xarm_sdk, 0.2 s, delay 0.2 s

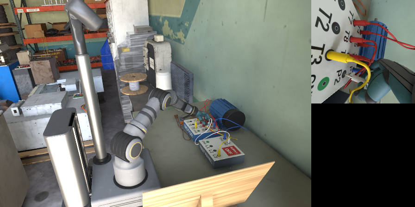R 578 306 94, 41 -62 -67, 86 51 5, 2, tips 14 28 91, 17 46 92, 6 38 52. Base. Camera 35 -741 764, 19 89 -41, 97 -23 -6
arm.set_servo_cartesian([577.9, 305.8, 94.2, 175.8, 47.7, 117.4])
arm.set_gripper_position(20)
arm.move_thumb(13.8, 27.9, 90.5)
arm.move_index(16.7, 46.5, 91.9)
arm.move_middle(5.6, 38.3, 51.6)
base.move(0.0, 0.0, 0.0)

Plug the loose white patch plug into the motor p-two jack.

arm.set_servo_cartesian([578.1, 306.4, 88.2, 175.7, 47.7, 117.4])
arm.set_gripper_position(5)
arm.move_thumb(15.9, 39.6, 85.0)
arm.move_index(17.6, 35.4, 85.3)
arm.move_middle(5.5, 38.3, 51.5)
